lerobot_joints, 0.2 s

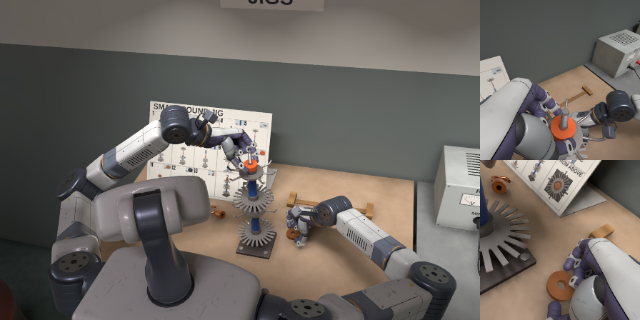R joints 62 42 -76 92 79 -44 18, 576 -91 -3, -19 30 -93, 84 54 0, 29, tips 16 16 107, 16 78 107, 6 43 74, -10 40 66, -22 39 59. L joints 78 36 -52 110 78 -72 66, 520 5 310, -17 -59 -79, -96 28 0, 19, tips 15 -23 124, 15 -69 125, 6 -45 64, -10 -42 57, -22 -41 52. Torso joints 631. Base. Camera -361 -301 1075, 73 27 -63, 29 -95 -8
{"right_j1.pos": 61.6, "right_j2.pos": 42.4, "right_j3.pos": -76.1, "right_j4.pos": 91.6, "right_j5.pos": 79.0, "right_j6.pos": -44.0, "right_j7.pos": 17.6, "right_grip.pos": 31, "right_thumb_x.pos": 16.2, "right_thumb_y.pos": 16.2, "right_thumb_z.pos": 106.9, "right_index_x.pos": 15.9, "right_index_y.pos": 77.8, "right_index_z.pos": 107.4, "right_middle_x.pos": 6.1, "right_middle_y.pos": 43.5, "right_middle_z.pos": 74.2, "right_ring_x.pos": -9.8, "right_ring_y.pos": 40.1, "right_ring_z.pos": 65.9, "right_little_x.pos": -21.6, "right_little_y.pos": 39.1, "right_little_z.pos": 59.5, "left_j1.pos": 77.8, "left_j2.pos": 35.8, "left_j3.pos": -52.0, "left_j4.pos": 110.2, "left_j5.pos": 78.1, "left_j6.pos": -72.5, "left_j7.pos": 66.1, "left_grip.pos": 20, "left_thumb_x.pos": 15.0, "left_thumb_y.pos": -23.4, "left_thumb_z.pos": 124.2, "left_index_x.pos": 15.2, "left_index_y.pos": -69.3, "left_index_z.pos": 125.3, "left_middle_x.pos": 6.3, "left_middle_y.pos": -45.1, "left_middle_z.pos": 64.0, "left_ring_x.pos": -9.9, "left_ring_y.pos": -42.2, "left_ring_z.pos": 56.9, "left_little_x.pos": -21.6, "left_little_y.pos": -41.5, "left_little_z.pos": 51.6, "t1.pos": 631.0, "forward.pos": 0.0, "left.pos": 0.0, "turn_left.pos": 0.0}

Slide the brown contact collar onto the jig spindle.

{"right_j1.pos": 61.5, "right_j2.pos": 42.5, "right_j3.pos": -76.1, "right_j4.pos": 91.6, "right_j5.pos": 78.9, "right_j6.pos": -44.0, "right_j7.pos": 17.6, "right_grip.pos": 31, "right_thumb_x.pos": 16.0, "right_thumb_y.pos": 15.6, "right_thumb_z.pos": 106.6, "right_index_x.pos": 15.7, "right_index_y.pos": 77.6, "right_index_z.pos": 108.2, "right_middle_x.pos": 5.9, "right_middle_y.pos": 44.1, "right_middle_z.pos": 74.3, "right_ring_x.pos": -9.9, "right_ring_y.pos": 39.7, "right_ring_z.pos": 66.0, "right_little_x.pos": -21.4, "right_little_y.pos": 39.2, "right_little_z.pos": 58.9, "left_j1.pos": 77.9, "left_j2.pos": 35.7, "left_j3.pos": -52.0, "left_j4.pos": 110.1, "left_j5.pos": 78.2, "left_j6.pos": -72.5, "left_j7.pos": 66.1, "left_grip.pos": 4, "left_thumb_x.pos": 15.9, "left_thumb_y.pos": -32.1, "left_thumb_z.pos": 122.4, "left_index_x.pos": 16.2, "left_index_y.pos": -59.3, "left_index_z.pos": 123.3, "left_middle_x.pos": 6.3, "left_middle_y.pos": -44.3, "left_middle_z.pos": 63.6, "left_ring_x.pos": -9.9, "left_ring_y.pos": -43.2, "left_ring_z.pos": 56.1, "left_little_x.pos": -20.9, "left_little_y.pos": -41.6, "left_little_z.pos": 52.1, "t1.pos": 630.9, "forward.pos": 0.0, "left.pos": -0.2, "turn_left.pos": 0.0}
